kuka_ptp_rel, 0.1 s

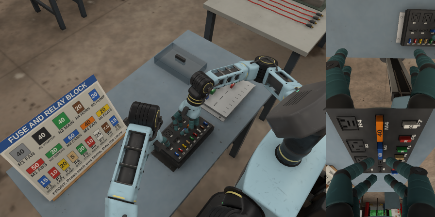R joints 69 39 -68 115 -94 78 73, 411 -13 103, 0 45 -89, -100 1 0, 19, tips 18 -18 131, 19 17 131, -19 14 131, -19 -15 131. L joints 121 57 -92 117 -64 103 -27, 379 203 254, 0 0 -100, 0 -100 0, 112, tips 19 66 131, 19 -66 131, -19 -66 131, -19 66 131. Torso joints 696. Base. Camera 96 441 1026, 39 -42 -82, -75 -66 -2

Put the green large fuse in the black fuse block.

R: PTP_REL {A1 -0.34, A2 3.96, A3 1.72, A4 1.53, A5 2.34, A6 0.68, A7 -2.17}
R: GRIP(17.3)
R: SET_middle({middle_x 0.0, middle_y 1.0, middle_z 0.1})
